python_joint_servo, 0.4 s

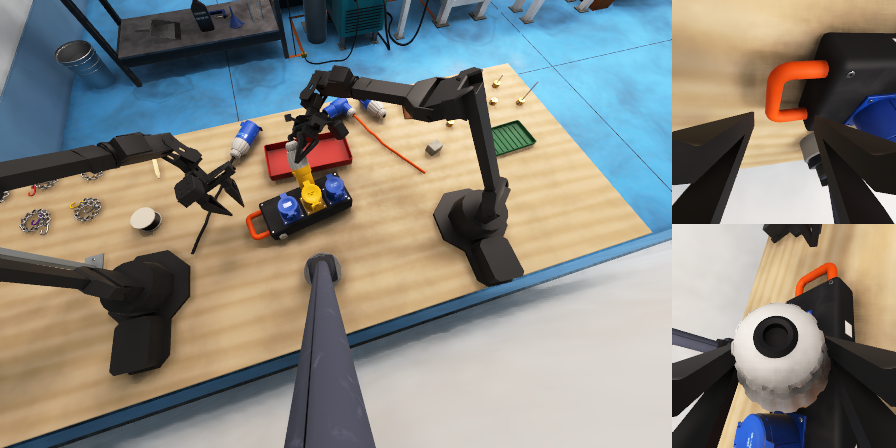R joints 45 41 64 62 92 123, 287 10 148, -73 52 -44, 64 32 -70, 49. L joints 39 1 124 39 69 -146, 206 198 92, -46 -38 -80, 31 -92 26, 39. Camera -105 -12 642, 35 -8 -93, -22 -98 0
right.servo_j([0.783, 0.712, 1.124, 1.087, 1.606, 2.144])
right.gripper.move(0.049)
left.servo_j([0.680, 0.013, 2.168, 0.680, 1.203, -2.549])
left.gripper.move(0.039)

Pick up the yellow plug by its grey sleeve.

right.servo_j([0.833, 0.526, 1.308, 1.017, 1.488, 2.008])
right.gripper.move(0.039)
